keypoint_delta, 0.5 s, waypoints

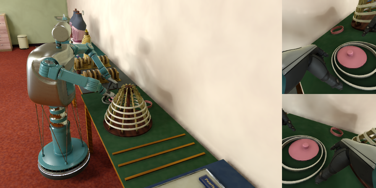R -234 907 1703, 0 94 34, 100 0 0, 72, tips 15 -12 123, 15 106 124, 6 43 74. L -234 907 1905, 0 94 -34, -100 0 0, 70, tips 15 12 123, 16 -101 125, 6 -43 75. Base. Camera 950, 2 44 90, 100 -4 0

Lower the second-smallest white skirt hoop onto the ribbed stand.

R500530507501501500501500500t500500500i500500500m500501500 L500530492500501500500501500t501500501i500496499m500500500 B500500500
